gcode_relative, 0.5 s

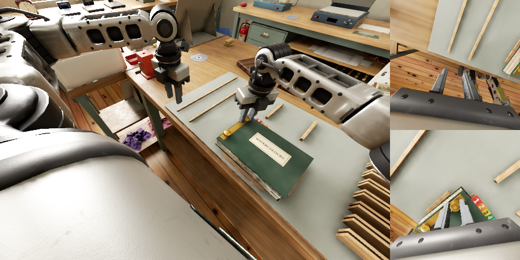R 481 111 67, 1 1 -100, 77 -64 0, 22. L 361 341 122, 0 0 -100, -7 -100 0, 35. Base. Head 38 52. Camera 99 46 432, 49 38 -79, 62 -79 0

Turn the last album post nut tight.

T1 G91 G1 X0.1 Y0.0 Z0.0 A0.0 B0.8 C-26.6 S0.0
